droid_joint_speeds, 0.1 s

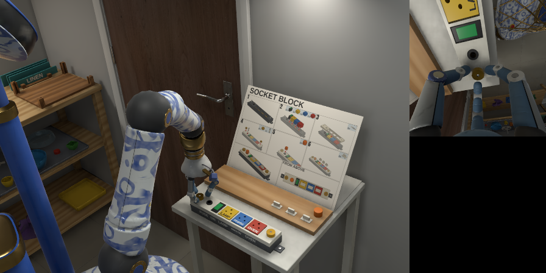R joints -15 22 25 112 -12 49 -107, 397 240 58, 0 0 -100, -89 46 0, 33, tips 0 -24 146, 21 12 146, -21 13 147. Torso joints 494. Base. Camera -102 -731 934, 41 75 -52, 84 -53 -10

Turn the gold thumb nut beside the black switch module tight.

[0.37, 0.10, 0.46, 0.02, -0.27, 0.02, -1.85, 0.81, 0.000, 0.020, 0.000, -0.020, -0.011, 0.000, 0.020, -0.010, 0.000, 0.000, 0.000, 0.000, 0.00]
